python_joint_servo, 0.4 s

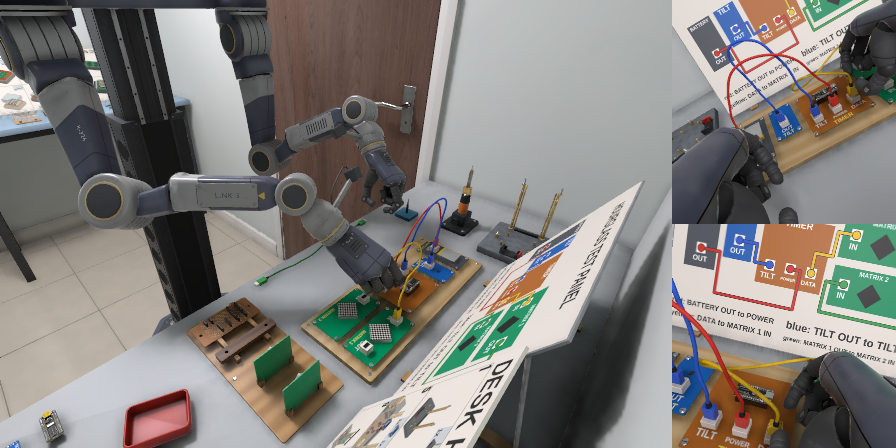R joints -2 45 -50 58 15 -46 65, 633 87 48, 8 47 -88, 99 -11 3, 10, tips 18 29 106, 18 65 108, 7 43 74, -10 41 64, -22 39 59. L joints -1 16 19 102 15 -84 -12, 504 238 84, 0 -20 -98, -100 0 0, 13, tips 17 -27 106, 17 -67 107, 7 -43 74, -10 -40 66, -21 -39 59. Torso joints 604. Base. Camera 913 -362 491, -57 63 -53, 74 68 1
right.servo_j([-0.028, 0.787, -0.877, 1.007, 0.264, -0.802, 1.134])
right.gripper.move(0.010)
right.move_thumb(0.018, 0.029, 0.106)
right.move_index(0.018, 0.065, 0.108)
right.move_middle(0.007, 0.043, 0.074)
right.move_ring(-0.010, 0.041, 0.064)
right.move_little(-0.022, 0.039, 0.059)
left.servo_j([-0.022, 0.281, 0.335, 1.780, 0.260, -1.466, -0.213])
left.gripper.move(0.013)
left.move_thumb(0.017, -0.027, 0.106)
left.move_index(0.017, -0.067, 0.107)
left.move_middle(0.007, -0.043, 0.074)
left.move_ring(-0.010, -0.040, 0.066)
left.move_little(-0.021, -0.039, 0.059)
torso.move(0.604)
base.move(0.000, 0.000, 0.000)

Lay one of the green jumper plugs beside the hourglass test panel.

right.servo_j([0.163, 0.724, -0.923, 1.312, 0.398, -0.984, 0.900])
right.gripper.move(0.011)
right.move_index(0.018, 0.066, 0.108)
right.move_ring(-0.010, 0.040, 0.066)
right.move_little(-0.021, 0.039, 0.059)
left.servo_j([-0.101, -0.005, 0.238, 1.976, -0.087, -1.301, -0.195])
left.gripper.move(0.012)
